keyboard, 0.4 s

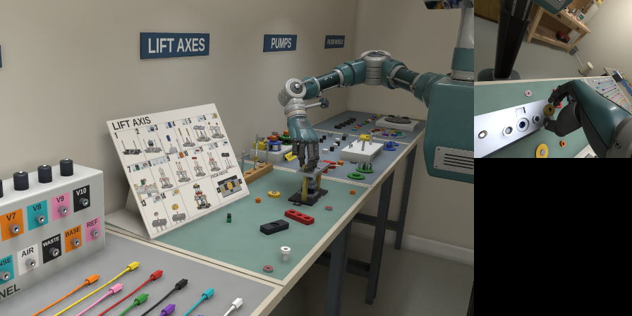R 221 386 1326, 1 100 -1, 28 -1 -96, 33, tips 15 23 124, 23 71 125, 7 70 125, -10 41 66, -21 39 60. Base. Camera 504, 1 27 96, 100 -5 0

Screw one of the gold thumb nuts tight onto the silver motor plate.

> d2 r7 w1 q47 j1 x1
